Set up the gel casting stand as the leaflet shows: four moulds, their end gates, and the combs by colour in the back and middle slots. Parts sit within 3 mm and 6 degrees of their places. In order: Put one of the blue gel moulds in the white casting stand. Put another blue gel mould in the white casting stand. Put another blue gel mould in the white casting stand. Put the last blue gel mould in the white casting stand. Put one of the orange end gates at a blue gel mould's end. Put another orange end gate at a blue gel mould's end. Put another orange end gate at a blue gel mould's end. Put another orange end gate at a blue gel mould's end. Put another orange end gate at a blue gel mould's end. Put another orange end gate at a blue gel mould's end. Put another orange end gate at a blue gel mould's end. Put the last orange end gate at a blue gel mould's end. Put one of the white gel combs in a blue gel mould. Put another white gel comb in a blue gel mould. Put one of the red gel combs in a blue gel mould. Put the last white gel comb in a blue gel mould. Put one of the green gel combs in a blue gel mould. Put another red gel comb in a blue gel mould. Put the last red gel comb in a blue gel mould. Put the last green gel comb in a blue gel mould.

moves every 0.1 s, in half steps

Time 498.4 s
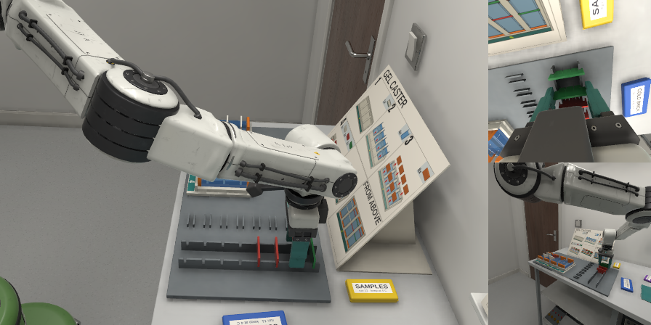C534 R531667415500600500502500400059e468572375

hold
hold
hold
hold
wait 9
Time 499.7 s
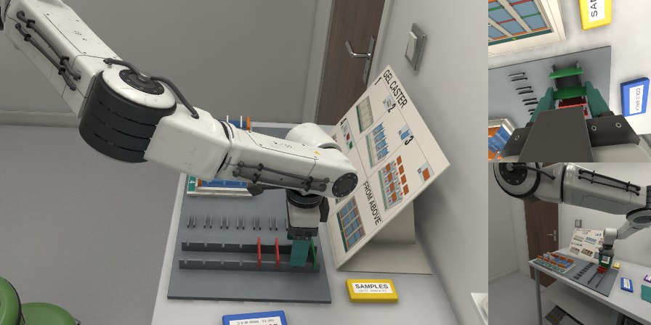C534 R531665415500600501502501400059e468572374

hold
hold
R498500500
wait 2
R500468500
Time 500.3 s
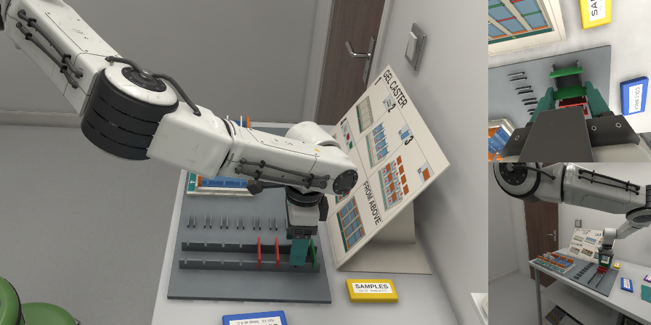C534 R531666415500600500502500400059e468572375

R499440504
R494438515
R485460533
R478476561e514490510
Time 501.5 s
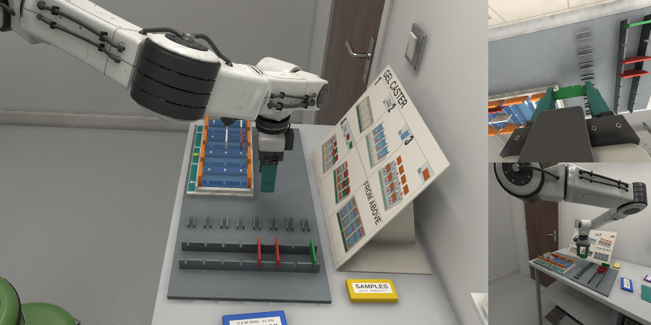C534 R516654456500600500502500400059e482565388

R467500597
R467500597
R467500595500502500500
R467500597e537518572
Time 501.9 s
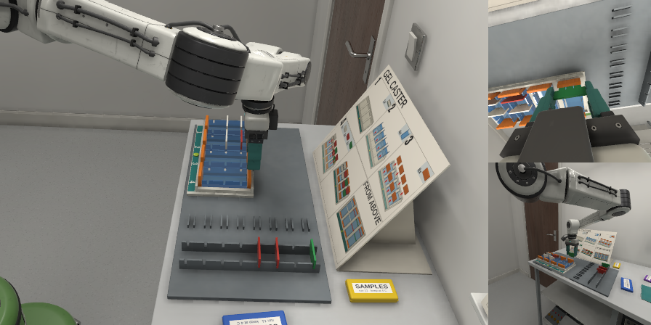C534 R509654476500600500502500400059e490567401

R468502593e533522572
R475512574
R482518553
R491514529
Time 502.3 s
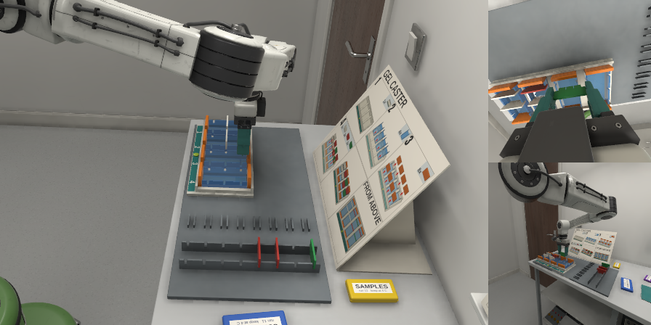C534 R504656492500600500501500400059e496571414

hold
hold
hold
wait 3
R498512500
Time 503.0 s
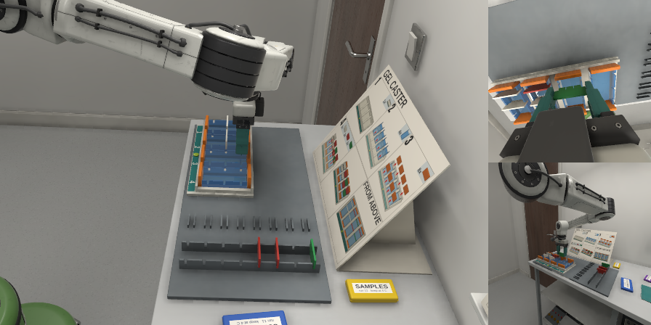C534 R503657493500600500501500400059e496571415

R498528500498498500500
R498534500
R498528500
R500518500
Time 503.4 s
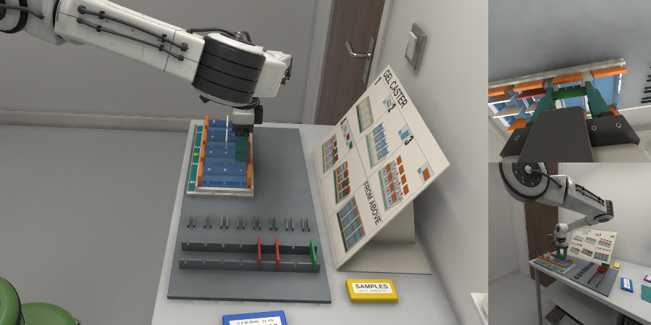C534 R503663493500600499502499400059e496575417

R500512500
R502506500
R502504499
R502506500
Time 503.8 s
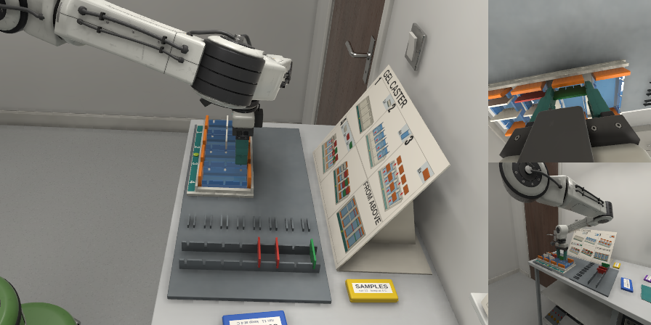C534 R503664493500600499502499400059e496576417

R498508500
R498508500
R498508500
hold
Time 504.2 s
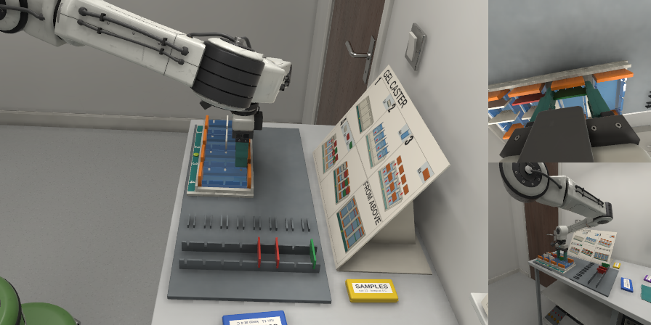C534 R503666493500600499502499400059e496577417

hold
hold
R500498500500500502510
R500498500500500502507
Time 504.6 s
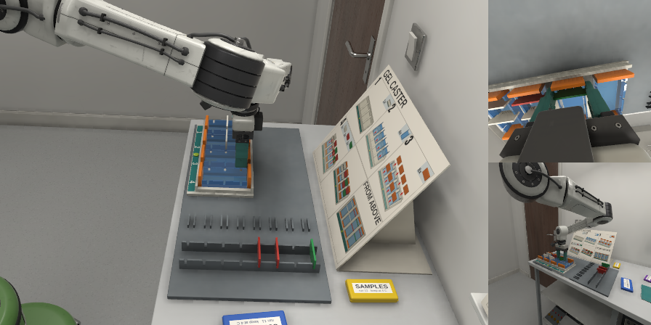C534 R503666493500600499502499400059e496577417

hold
hold
hold
hold
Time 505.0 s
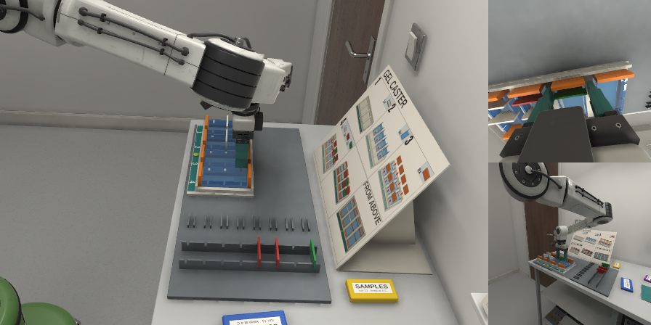C534 R503666493499600499502499400066e496577418

hold
hold
hold
hold
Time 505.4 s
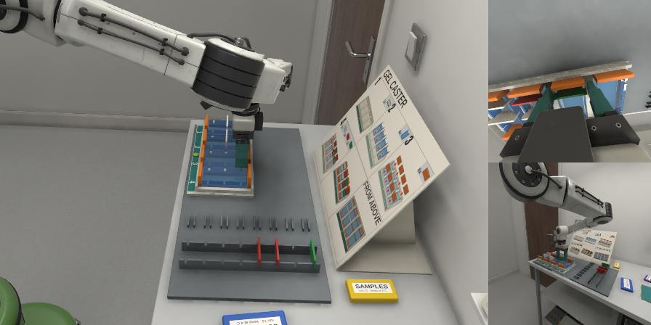C534 R503666493499600499502499400066e496577417

R498464500
R499432496500500500506
R502438476
R506468452
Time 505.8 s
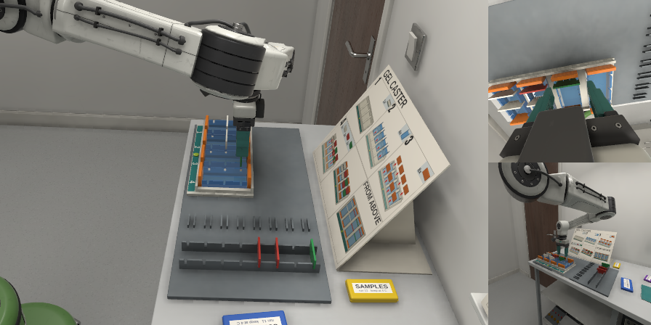C534 R504656490500600499502499400066e496570414

R510488422
R511496400e459486411
R512500389500502498500e448490404
R512500389
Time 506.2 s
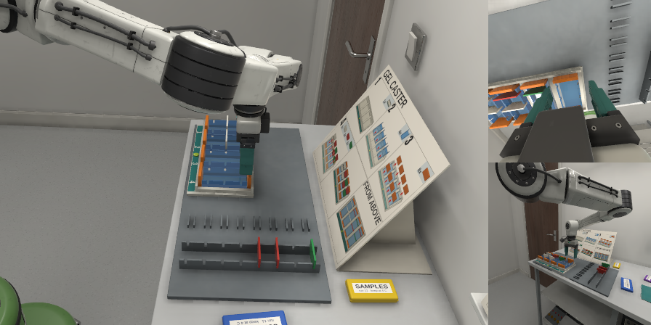C534 R506655470500600499502499400072e488567398

R512498389
R512500388
R512500388
R512500388
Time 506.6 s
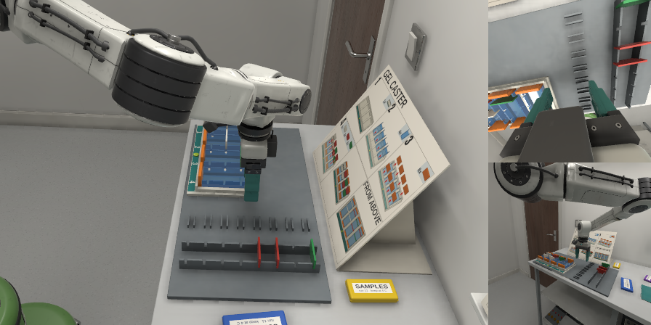C534 R509655446500600499502499400072e476563381

R512500389
R514500388e435494446
R514504388502502500500
R512512396
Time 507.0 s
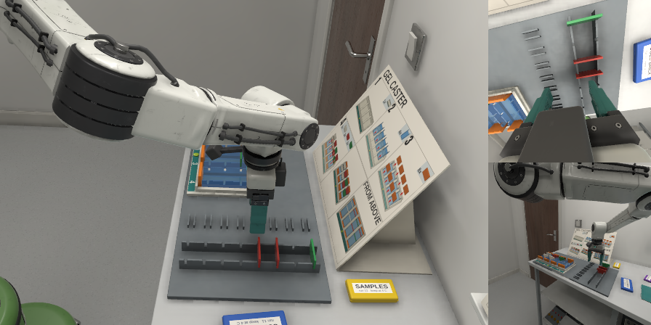C534 R512656423500600500501500400072e463562370

R508528421500500500500
R504538453
R503528480
R501510494
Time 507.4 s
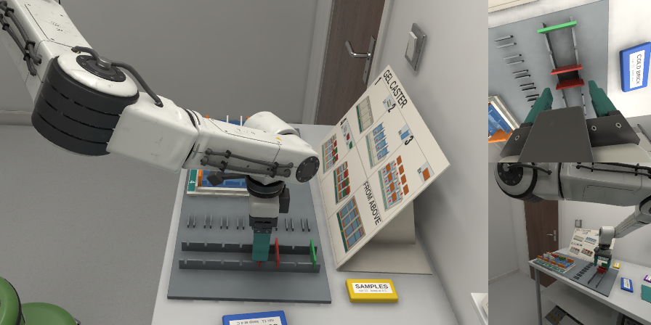C534 R514662414500600500501500400072e458565367

hold
hold
hold
R500518500
R500536498500498500500
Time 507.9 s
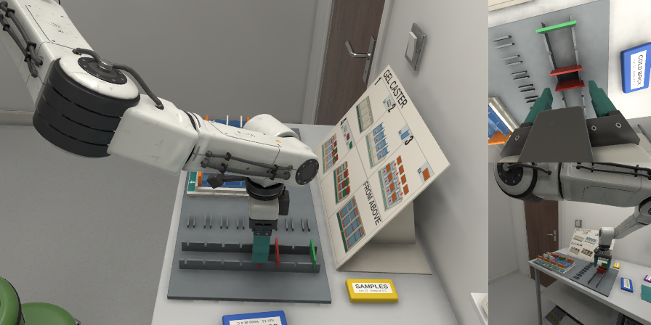C534 R514664414500600500501500400072e458566367

R500540498
R500528500
R500516502
hold
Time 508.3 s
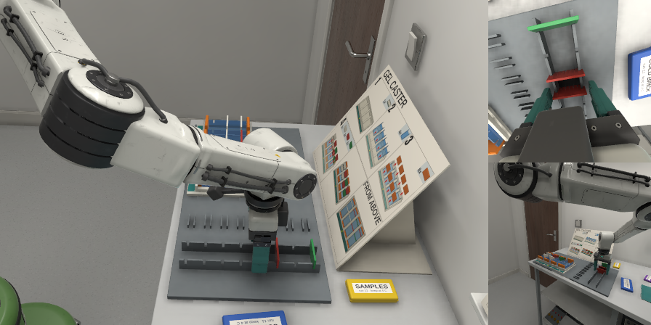C534 R514670414500600500502500400072e459570368

hold
R500498500500500500477
hold
hold
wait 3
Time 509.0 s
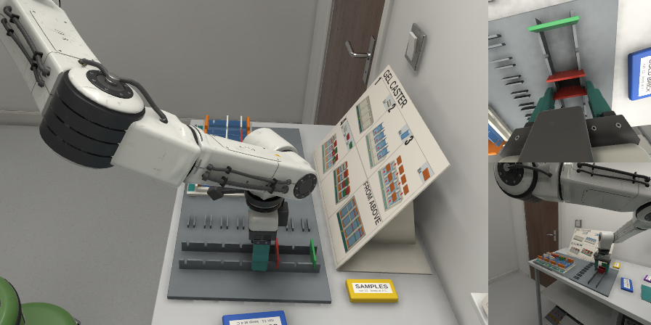C534 R514670414500600500502500400060e459570368

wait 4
R500496500
R500492500
R500488500
hold
R500486500
hold
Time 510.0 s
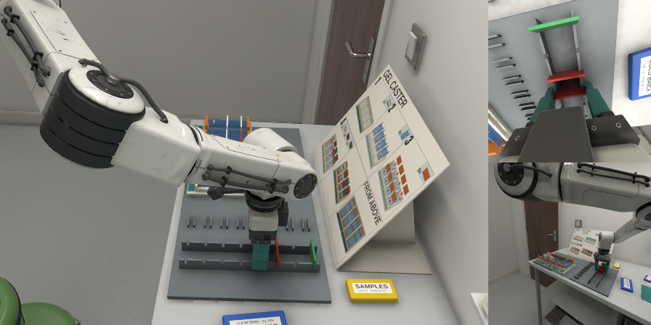C534 R514670414500600500502500400059e459570368

hold
hold
hold
hold
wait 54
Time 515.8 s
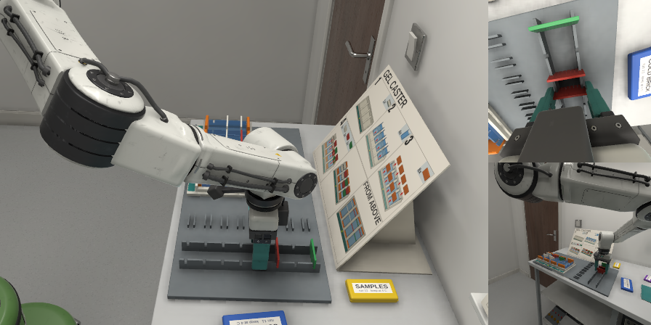C534 R514669414500600500502500400059e459570368

hold
hold
hold
hold
hold
hold
hold
hold
R500488500
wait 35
R500488500
hold
hold
hold
hold
hold
hold
hold
hold
hold
hold
hold
hold
R498488500
hold
hold
hold
hold
hold
R500488500
hold
hold
hold
hold
hold
hold
hold
hold
hold
hold
hold
hold
hold
hold
hold
hold
hold
hold
hold
hold
hold
hold
hold
hold
hold
hold
hold
hold
hold
hold
hold
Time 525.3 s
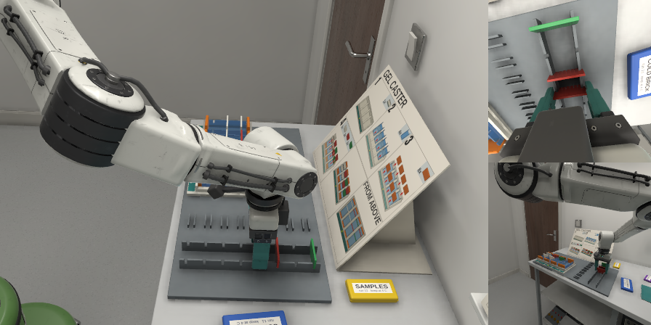C534 R514669414500600500502500400059e459569368

hold
hold
hold
hold
hold
hold
hold
hold
hold
hold
R498488500
hold
hold
hold
hold
hold
hold
hold
R500488500
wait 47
R498488500
hold
hold
hold
R500488500
hold
hold
hold
hold
hold
hold
hold
hold
hold
hold
hold
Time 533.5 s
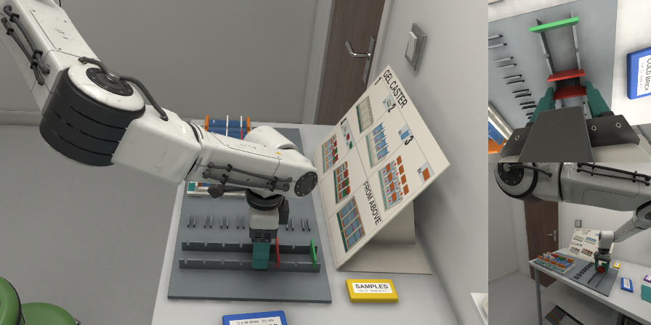C534 R514668414500600500502500400059e459569368

hold
hold
hold
hold
hold
hold
hold
hold
hold
hold
hold
hold
hold
R498488500
hold
hold
hold
hold
hold
hold
hold
hold
hold
hold
hold
hold
R500488500
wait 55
R500486500
